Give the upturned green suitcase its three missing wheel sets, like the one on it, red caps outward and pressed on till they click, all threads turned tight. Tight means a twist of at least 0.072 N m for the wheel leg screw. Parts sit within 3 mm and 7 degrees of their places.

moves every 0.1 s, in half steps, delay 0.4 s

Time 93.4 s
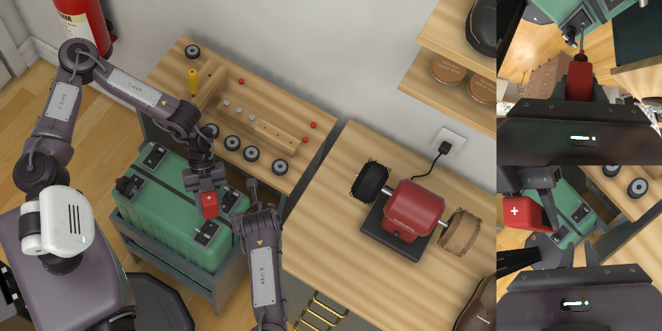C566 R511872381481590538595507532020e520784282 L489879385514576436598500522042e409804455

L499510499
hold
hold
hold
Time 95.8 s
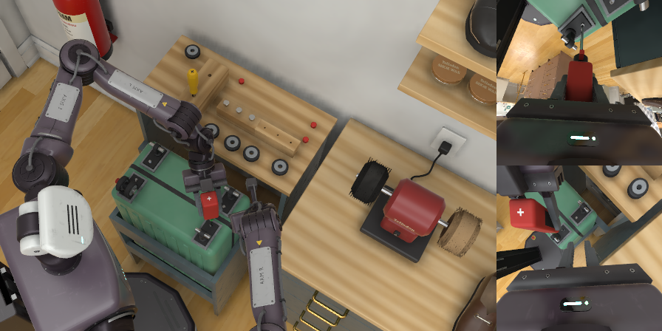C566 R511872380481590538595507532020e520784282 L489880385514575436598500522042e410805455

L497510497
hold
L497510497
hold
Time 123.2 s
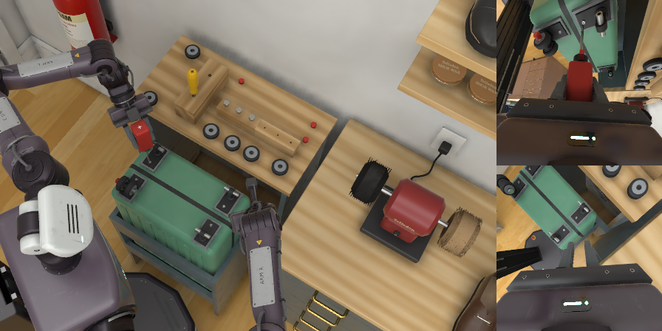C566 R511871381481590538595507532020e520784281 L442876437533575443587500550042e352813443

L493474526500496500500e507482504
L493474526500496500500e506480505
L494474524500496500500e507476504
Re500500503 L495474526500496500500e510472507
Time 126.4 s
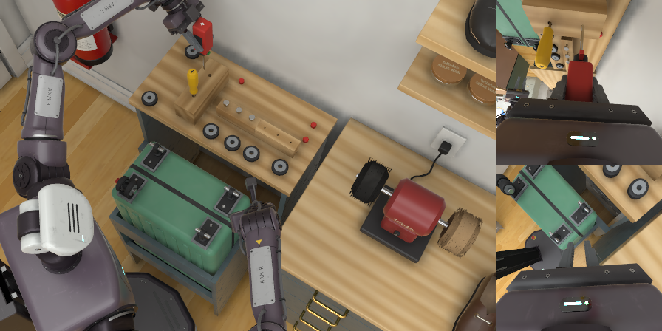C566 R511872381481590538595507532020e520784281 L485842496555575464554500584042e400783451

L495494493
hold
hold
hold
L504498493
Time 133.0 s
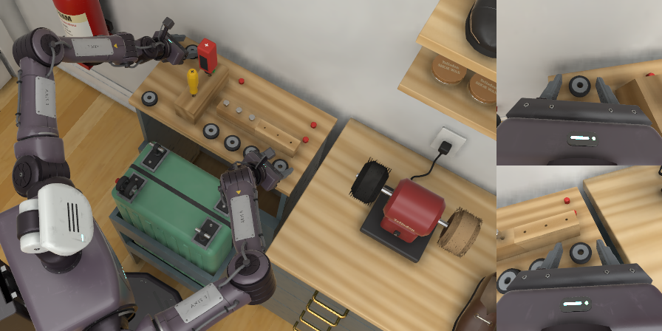C566 R539888428558562553568499426066e513809323 L472888528558562553567500426066e388793454

R501524496 L506514497
R500526497 L506522497501498499500
R500520497 L501524496
R498514496 L497520497500500500500
L497508497
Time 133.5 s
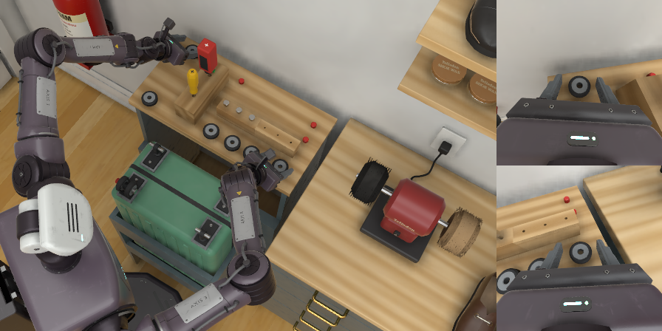C566 R540891428558562553568500426066e512811323 L472890529558562553567500426066e390794455

R498500496503500500460 L498502496500500500460
R500498497503500500460 L498498496500500500460
R500498497500500500460 L500496497500500500460
R500496497500500500460
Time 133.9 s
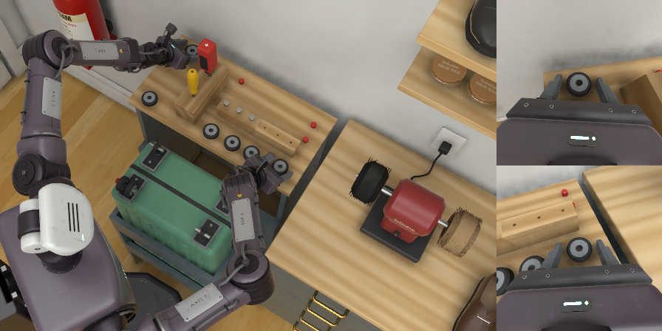C566 R540895428558562553568500426066e512813324 L473895529558562553568500427066e393797455

R500498497500500500460 L497496497500500500460
R500498497500500500490 L497498497500500500490
R497496497500500500490 L497496497500500500490
R497488497500500500490 L498488496500500500490
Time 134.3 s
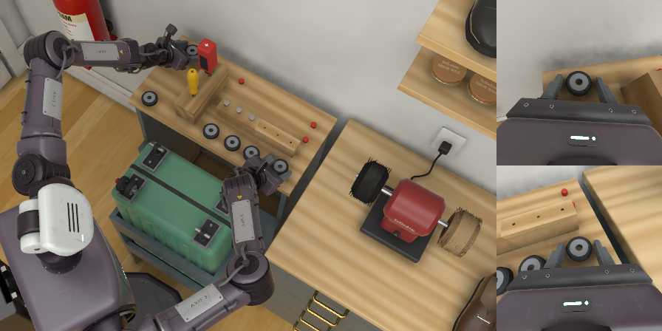C566 R540895428558561554568501426049e512813323 L473895529558562553568500427050e393797455

R495480493500500503500 L496478496499498499500
R485476478504506517500 L485468489493496496500
R467478462506512535500 L472462480484494494500
R448488439510520558500e531504439 L457464466474488490500
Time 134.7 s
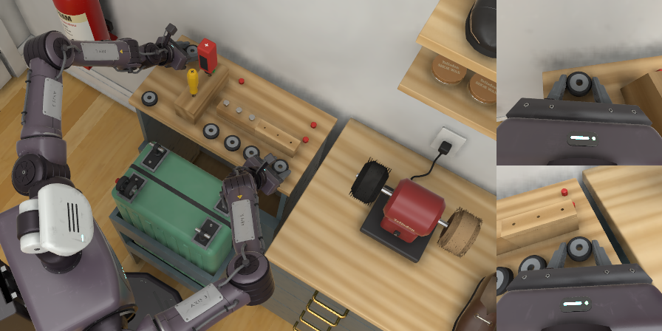C566 R540895428558562554568501426048e512813323 L473895529558562553568500427049e392797455

R430498420510530577500e534516425 L449472456464482486500e430490485
R420506410507536587500e529528421 L448480444458480486500e448478482
R417508407501540591500e521534424 L451484438457480488500e464466480
R415508403494544592500 L456488433456478489500e468464479
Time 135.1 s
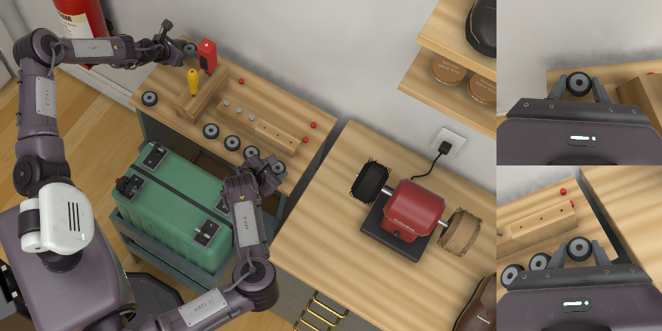C566 R535890422549570552561515423048e518811314 L469889526558564550571491430049e380794453

R412506403487544591500 L460490425456476489500e474464479
R412504403480544590500 L464492418456476492500
R414504405475542586500 L469494415456476492500
R423506416472538575500 L478494409454474494500
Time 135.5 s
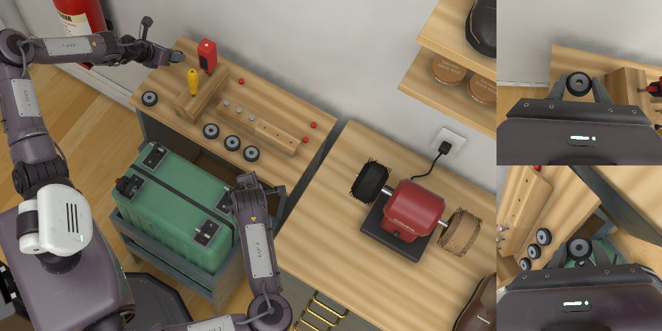C566 R517892403510588547516545412048e523818295 L458885514559572538578463449049e370787448

R435512429473530562500 L483496400456474495500
R457514452482518543500 L490500393456474498500
R478516474490510523500 L497502388456474498500
R491510489495504509500 L503502384456474501500
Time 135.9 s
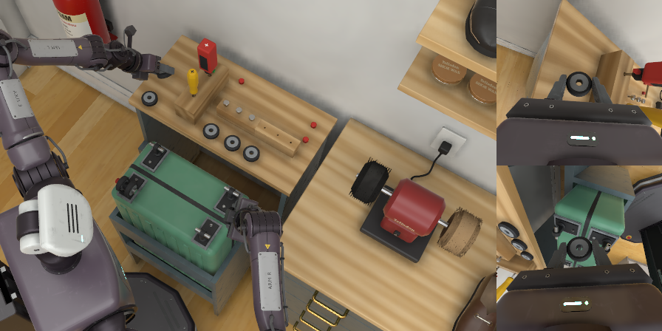C566 R499893382466586537461524411048e522827281 L452884496558578523581445480049e364779443

R496504496 L510504376456474501500e494498495
L516506371458474502500e497506500
R498500496 L522508363456472503500e496520510
L529508356455472505500e500538521
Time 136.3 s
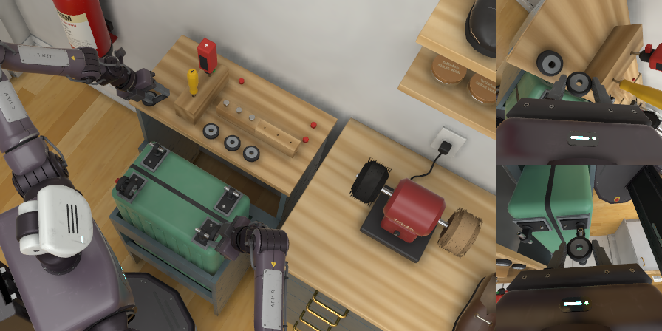C566 R491895374448579533447500415048e521831278 L450884472557582508580442516049e361776439

R500500497 L533510351456474506500
L537514350461476507500
L542514351462476509500
L541512367465478509500
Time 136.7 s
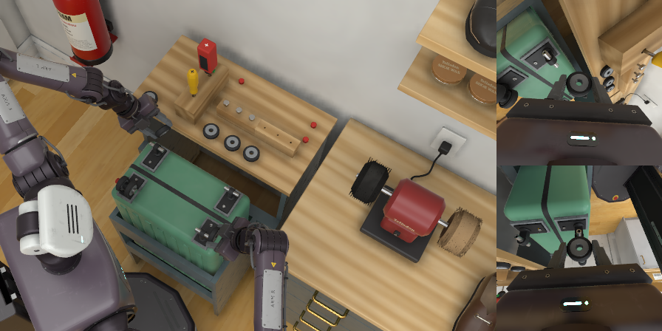C566 R491896374448579532447500415048e521831278 L455886443555583492574455550049e360779440

L537512382471480508500
L535514391473482508500e537688496
L533518402478486507500e547654484
L527522417482490505500
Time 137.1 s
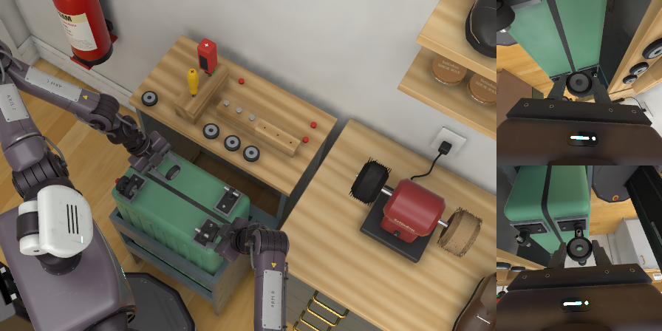C566 R491896374448579532447500415048e521831278 L464889411554581477564478574049e362806449

L516518447489494503500
L506512478
L500506494
hold
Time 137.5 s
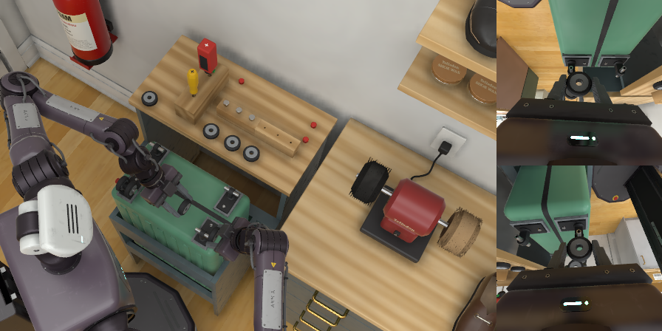C566 R491896374448579532447500415048e521831278 L471893389553579469555497583049e370839446

hold
hold
hold
hold
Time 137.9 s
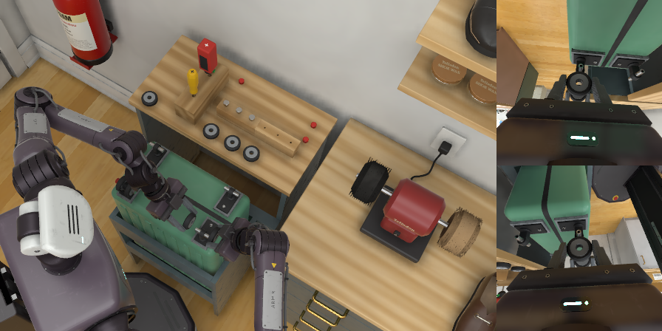C566 R491896374448579532447500415048e521831278 L473896384552579467553500585049e372843445

L500500500
hold
L500500500
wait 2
R499510499 L499510499
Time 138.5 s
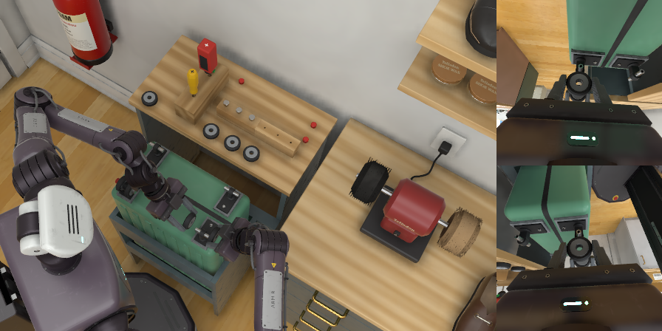C566 R491896374448579532447500415048e521831278 L473896385552579467554500584049e372843445

R499526499501500501500 L499524499
R499542499 L497542500
R501548499501502501500 L499550501
R499542499 L501544499499500499500
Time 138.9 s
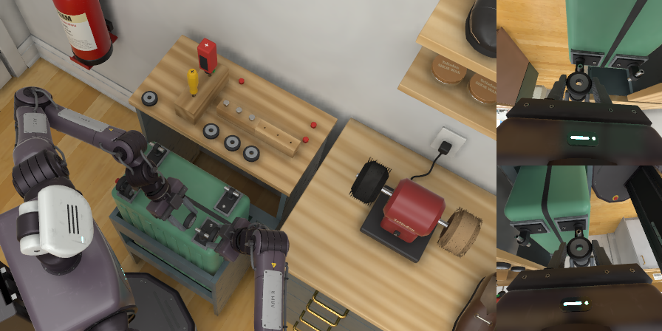C566 R491897374448579532447500415048e521831278 L473897385552579467553500585049e371843444

R496530499 L503530497
R493516502 L503514497
R494504503 L504504496
R492498503 L505500494
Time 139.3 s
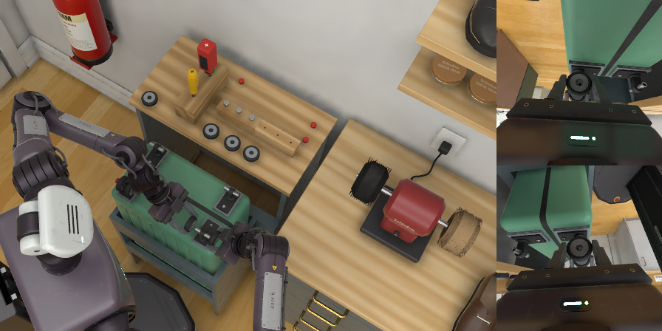C566 R491907374447578533446500416048e520836279 L474907385552578467554500584049e370846442

R489498503 L508498491
R486498506 L514498488
R481498509501500501500 L516498488
R479498511 L515498489
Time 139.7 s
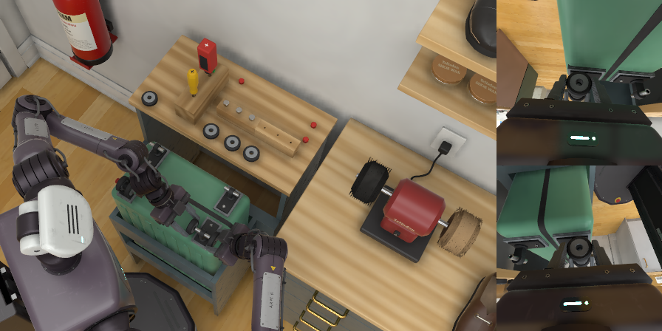C566 R490909375448578533446500416048e519837279 L475909385552578466554500584049e371848441

R485498508 L511498491
L505498494
hold
hold
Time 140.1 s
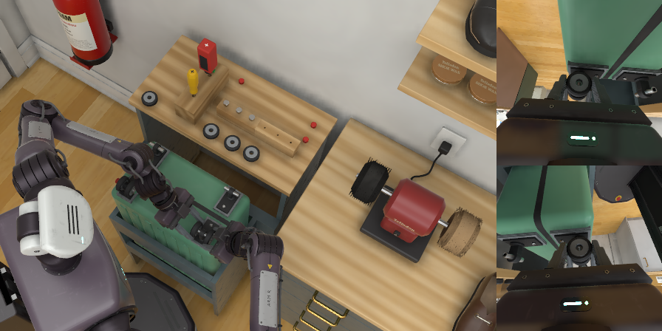C566 R487909377447578534446500416048e519838281 L478909382552578466554500584049e374852440

R497498500500500500513 L500498497500500500513
hold
hold
hold
L499500499
